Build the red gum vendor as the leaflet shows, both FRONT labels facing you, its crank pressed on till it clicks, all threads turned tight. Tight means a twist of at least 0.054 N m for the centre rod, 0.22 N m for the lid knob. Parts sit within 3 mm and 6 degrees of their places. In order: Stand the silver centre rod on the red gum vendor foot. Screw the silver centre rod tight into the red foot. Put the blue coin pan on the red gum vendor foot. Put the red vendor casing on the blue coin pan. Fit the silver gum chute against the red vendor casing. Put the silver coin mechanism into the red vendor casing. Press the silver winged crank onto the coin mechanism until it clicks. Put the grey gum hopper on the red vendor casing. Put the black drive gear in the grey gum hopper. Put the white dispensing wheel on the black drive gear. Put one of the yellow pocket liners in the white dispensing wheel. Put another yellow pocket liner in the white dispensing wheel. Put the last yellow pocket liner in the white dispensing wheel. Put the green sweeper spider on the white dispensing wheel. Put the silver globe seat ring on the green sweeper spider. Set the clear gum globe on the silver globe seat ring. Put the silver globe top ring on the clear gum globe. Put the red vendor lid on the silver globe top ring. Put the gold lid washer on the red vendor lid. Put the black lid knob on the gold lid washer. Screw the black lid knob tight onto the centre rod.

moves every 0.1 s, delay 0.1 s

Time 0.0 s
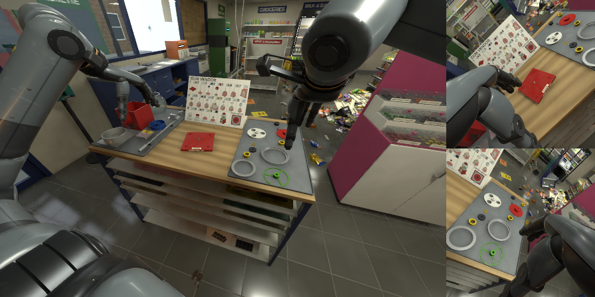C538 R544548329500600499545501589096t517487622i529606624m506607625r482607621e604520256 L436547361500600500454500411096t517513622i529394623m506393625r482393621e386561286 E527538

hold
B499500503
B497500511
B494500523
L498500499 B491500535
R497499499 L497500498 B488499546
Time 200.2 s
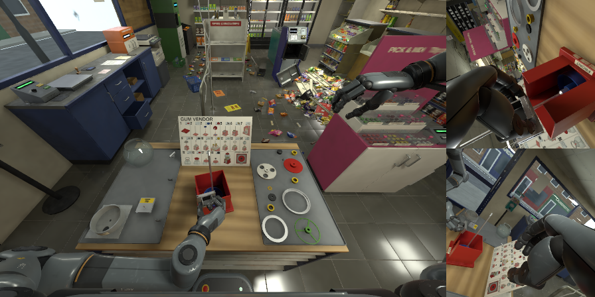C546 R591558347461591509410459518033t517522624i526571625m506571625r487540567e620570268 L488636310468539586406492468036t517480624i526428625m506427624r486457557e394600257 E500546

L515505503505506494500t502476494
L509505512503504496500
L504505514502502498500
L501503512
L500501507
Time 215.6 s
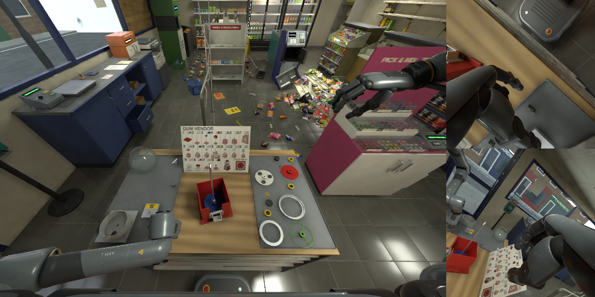C546 R591558347460591509410459518033t517522624i526571625m506571625r487540567e620570268 L434673299428565525432426498058t517504623i528404625m506456575r487460567e382586252 E500546

L473510508489495488500
L474509511490495486500
L476507514492495485500
L478505518494495484500
L480504523497495483500
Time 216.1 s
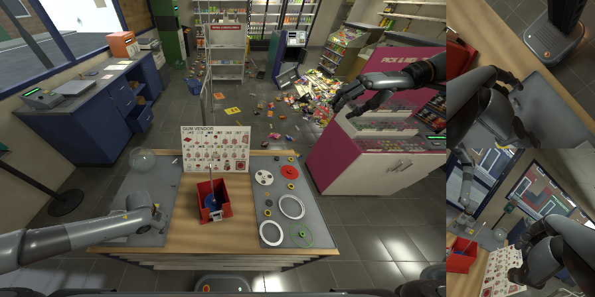C546 R591558347460591509410459518033t517522624i526571625m506571625r487540567e620570268 L420679304445583504417445505058t517504623i528404625m506456575r487460567e378574253 E500546

L481503528499495483500
L482501531501496483500
L484501532502496483500
L485500532503495483500
L486499533505495484500
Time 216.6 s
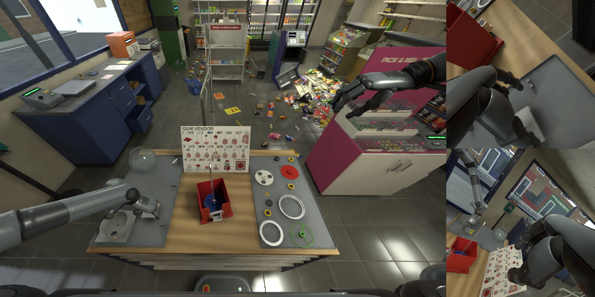C546 R591558347461591509410459518033t517522624i526571625m506571625r487540567e620570268 L411681319474596500404474498058t517504623i528404625m506456575r487460567e378572257 E500546

L489498529506496486500
L491499524505497488500
L493499517504498491500
L496499511502499495500
L498500505501499498500
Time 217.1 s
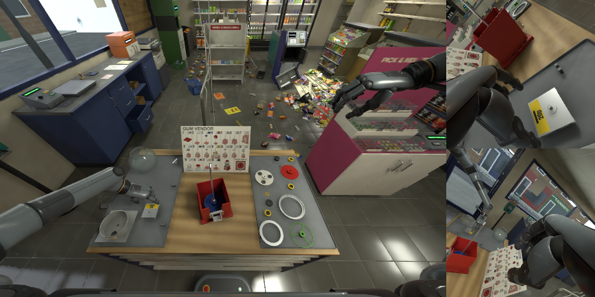C546 R591558347461591509410459518033t517522624i526571625m506571625r487540567e620570268 L406680335499600508401499490058t517504623i528404625m506456575r487460567e382580261 E500546

hold
hold
hold
L501510500
L502521500
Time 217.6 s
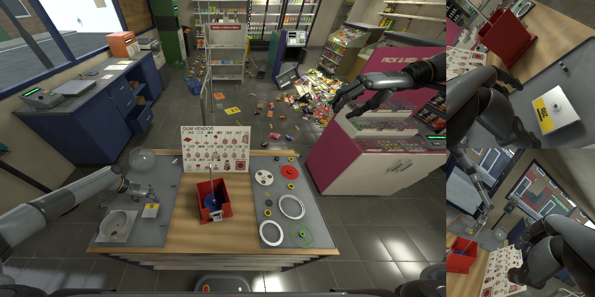C546 R591558347461591509410459518033t517522624i526571625m506571625r487540567e620570268 L405680336500600509401501489058t517504623i528404625m506456575r487460567e383581261 E500546

L502528501
L501530501
L501522500
L500512500
L500505499
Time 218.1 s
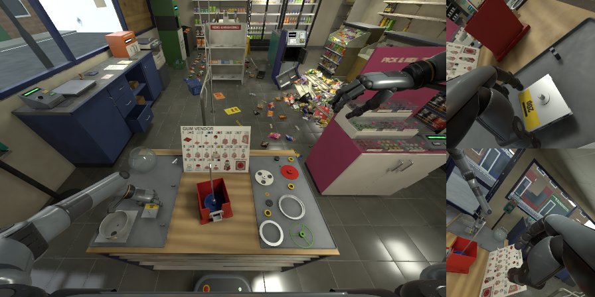C546 R591558347461591509410460518033t517522624i526571625m506571625r487540567e620570268 L406694336501600508401502489058t517504623i528404625m506456575r487460567e390590265 E500546

hold
L500500500500501500500
L500500500
hold
Lt500496500i499504500
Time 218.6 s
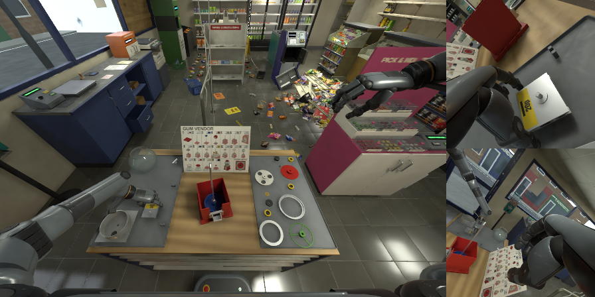C546 R591558347461591509410459518033t517522624i526571625m506571625r487540567e620570268 L406695336501600509401502490058t517504623i528404625m506456575r487460567e391591266 E500546

Lt500494500i499506500
Lt500494500i499506500
Lt500494500i499506500
Lt500494500i499506500
Lt500494500i500502500
Lt500493501i499508501
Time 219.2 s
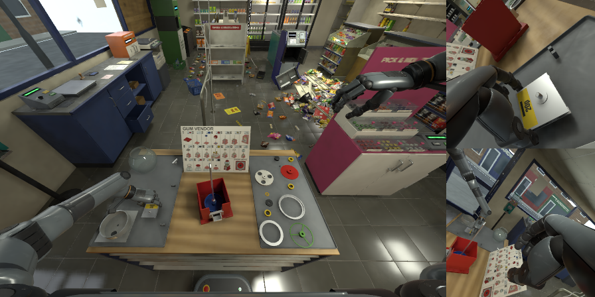C546 R591558347460591509410459518033t517522624i526571625m506571625r487540567e620570268 L406695336501600509401502490046t517496623i527411625m506456575r487460567e391591266 E500546

Lt501479499i498522499m500500497r500500497
Lt502466496i497535495
Lt503461494i497538492m500500497r500500497
Lm500500497r500500497
Lm500500497r500500497
Lt506462494m500500497r500500497
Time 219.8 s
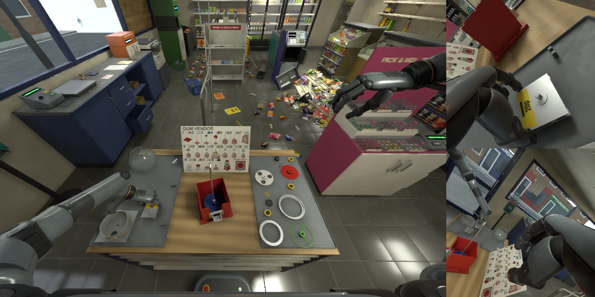C546 R591558347460591509410459518033t517522624i526571625m506571625r487540567e619570268 L406695336501600508401502490043t514494624i527413625m506456571r487460563e391591266 E500546

Lm500500497r500500497
hold
Lm500500497r500499497
L499498501
L499496501m500500497
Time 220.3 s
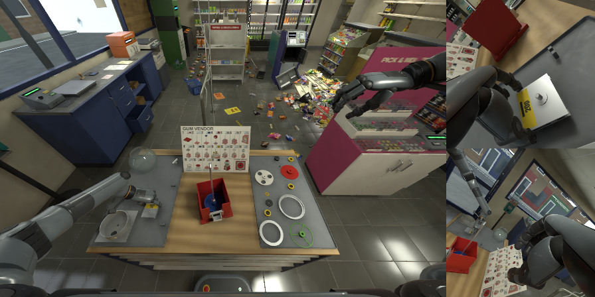C546 R591558347460591509410459518033t517522624i526571625m506571625r487540567e619570268 L406695336501600509401501490043t514494624i527413625m506456567r487459559e391591266 E500546

L500491501t507462493r500499499e494491499
L500485500
L500477500
L501472499
L500467500
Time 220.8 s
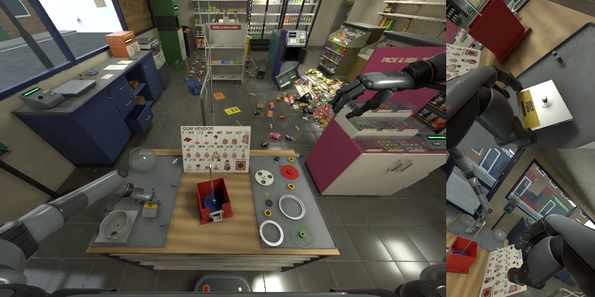C546 R591558347461591509410459518033t517522624i526571625m506571625r487540567e620570268 L406688336500600509401501490043t515493624i527413625m506456564r487458557e387587264 E500546

L500466500
L500470500
L500475500
L500482500
L500489500
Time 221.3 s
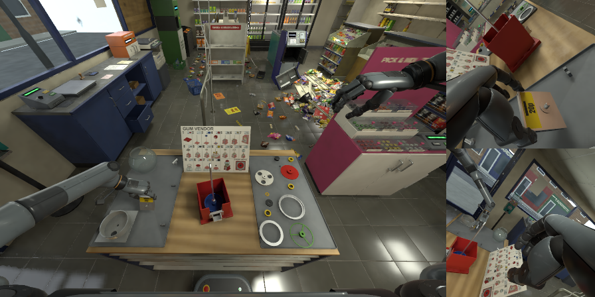C546 R591558347460591509410459518033t517522624i526571625m506571625r487540567e620570268 L406672336500600509401501490042t515493624i527413625m506456564r487458557e380577259 E500546

L501495500e499495502
hold
hold
Lt508463494m500499499r500499500
L500499498
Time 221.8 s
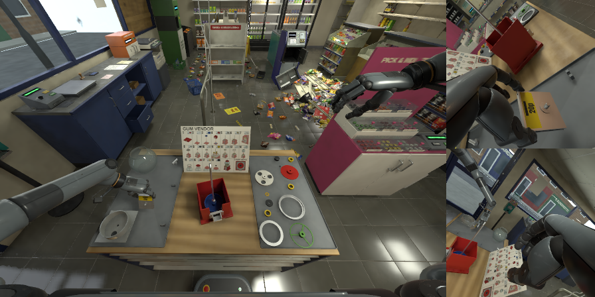C546 R591558347461591509410459518033t517522624i526571625m506571625r487540567e620570268 L406670337501600509401501490042t515493624i527413625m506456564r487458557e380575259 E500546

L502499494499500502500
L505500489498500503500
L510502478496501506500
L513503468495503509500
L518503460494503511500t504462493
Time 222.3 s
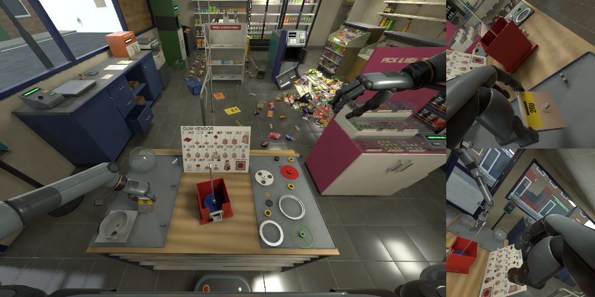C546 R591558347461591509410460518033t517522624i526571625m506571625r487540567e620570268 L408671331495600505401496491043t518494624i527413625m506455563r486457557e378572257 E500546

L522504454494503514500
L526503454496503515500
L529501458498503515500
L535499464501503515500
L542497469505502514500
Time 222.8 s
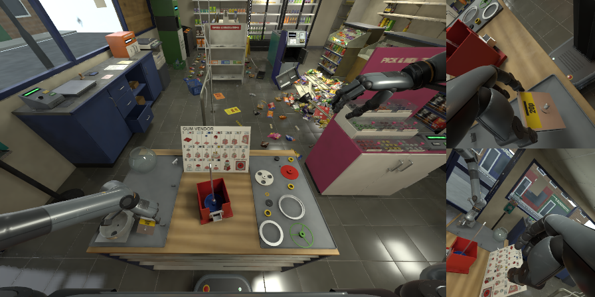C546 R591558347461591509410459518033t517522624i526571625m506571625r487540567e620570268 L419673307470595498405469498043t516493624i527413625m506455563r486457557e375565251 E500546

L546493478509501511500
L550490484513501509500
L550487489516500505500
L549484493517498501500
L548481495517498497500
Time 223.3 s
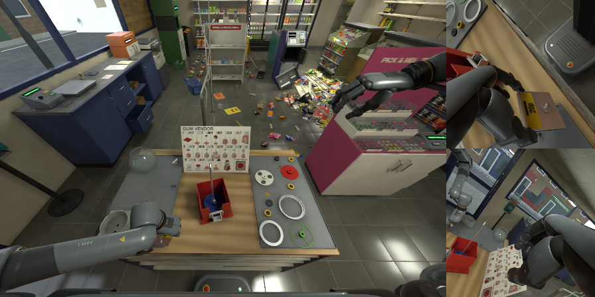C546 R591558347461591509410459518033t517522624i526571625m506571625r487540567e620570268 L444669296452586516412453491043t516493624i527413625m506455563r486457557e378578246 E500546

L547479498517498494500
L545479503516498492500
L541479508515498490500
L538477514515497488500e513520496
L537476517514497486500
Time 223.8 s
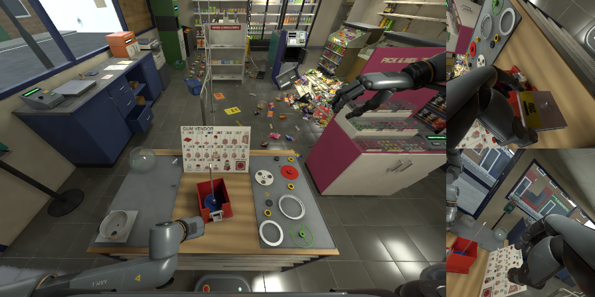C546 R591558347461591509410459518033t517522624i526571625m506571625r487540567e620570268 L469658297461583539408469474043t516493624i527413625m506455563r486457557e386594240 E500546

L534476519512498486500
L530477519511498486500
L525480521510498488500
L520486523508499490500
L514492525505499492500
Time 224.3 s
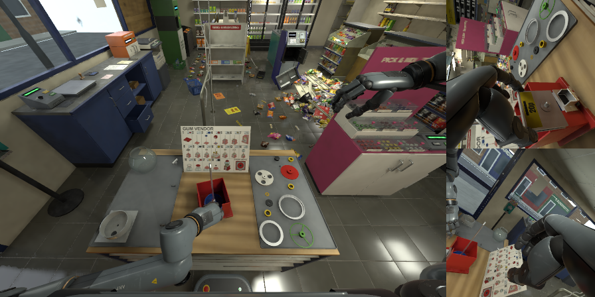C546 R591558347461591509410459518033t517522624i526571625m506571625r487540567e620570268 L488645308479580556406500465043t516494624i527413625m506455563r486457557e393603239 E500546

L508497524503500495500
L504500519
L501501512
L500500505
hold
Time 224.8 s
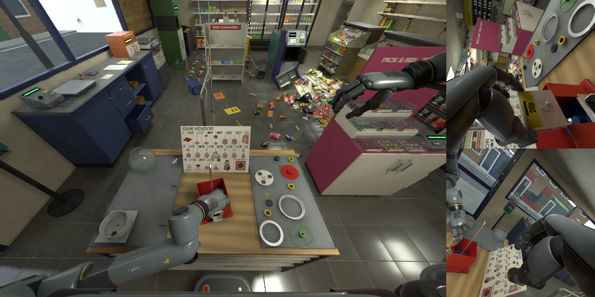C546 R591558347461591509410460518033t517522624i526571625m506571625r487540567e620570268 L492644320485579560407510465043t516494624i527413625m506455563r486457557e397606244 E500546

hold
hold
L500499499504500501500
L500499499507500502500
L500498498507501502500
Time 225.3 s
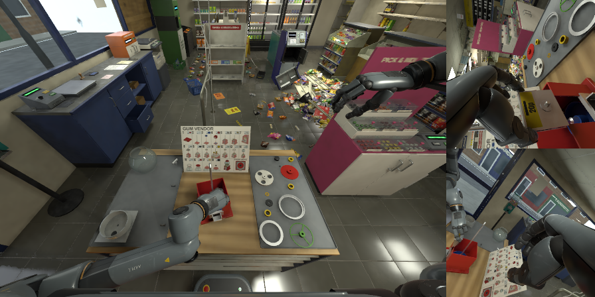C546 R591558347461591509410459518033t517522624i526571625m506571625r487540567e620570268 L492644320485577562407510466043t516494624i527413625m506455563r486457557e397607244 E500546

L501498498507501502500
L501498498504500502500
L500499499501500501500
hold
hold
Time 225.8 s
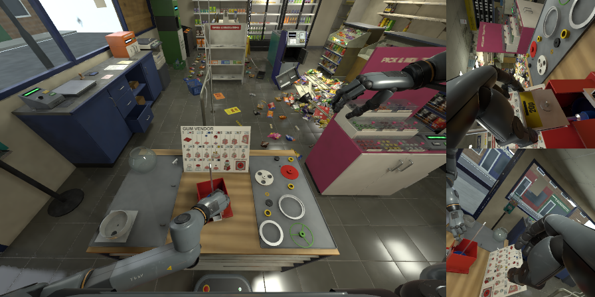C546 R591558347460591509410459518033t517522624i526571625m506571625r487540567e620570268 L493643320483570569406510467043t516494624i527413625m506455563r486457557e398608241 E500546

L500504499502500500500
L500507499503500501500
L500505499
hold
hold
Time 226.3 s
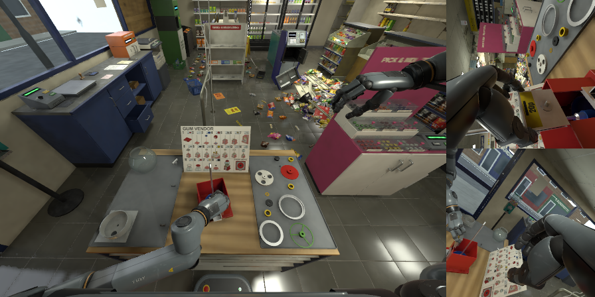C546 R591558347461591509410459518033t517522624i526571625m506571625r487540567e620570268 L493645320483568571406510467043t517494624i527413625m506455563r486457557e399609240 E500546

hold
L500499499501501500500
L500499498502501501500
hold
hold
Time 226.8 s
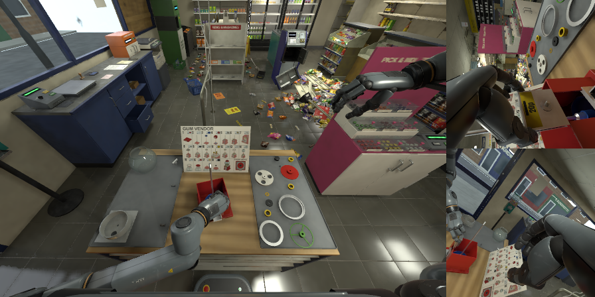C546 R591558347461591509410459518033t517522624i526571625m506571625r487540567e620570268 L493645320483567572406510468043t517494624i527413625m506455563r486457557e399608239 E500546

hold
L500500500
hold
L500501500
L500503500500499499500
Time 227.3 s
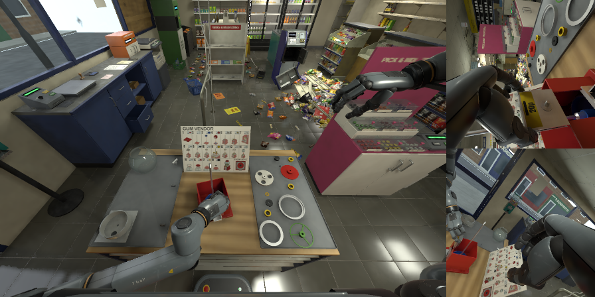C546 R591558347461591509410459518033t517522624i526571625m506571625r487540567e620570268 L493646320483567572406510468043t517494624i527413625m506455563r486457557e399609239 E500546

L500504500
L500503499
L500501499
hold
L500499500
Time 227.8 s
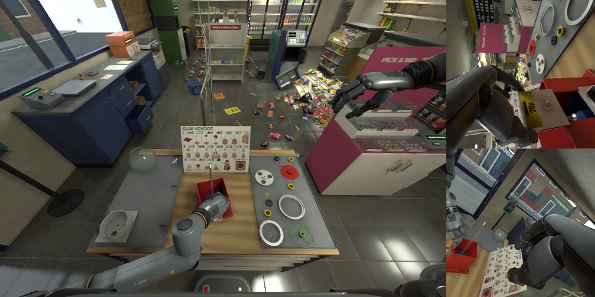C546 R591558347461591509410459518033t517522624i526571625m506571625r487540567e620570268 L492648320483567572406511467043t517494624i527413625m506455563r486457557e400609238 E500546

hold
R500500499 L500500500
R500505499e500505500 L500504499e498504502
R500513499e500513500 L500512499e498512502
R500520500e500519500 L500519500e499519500
R500523500e500522500 L500522500e500521499
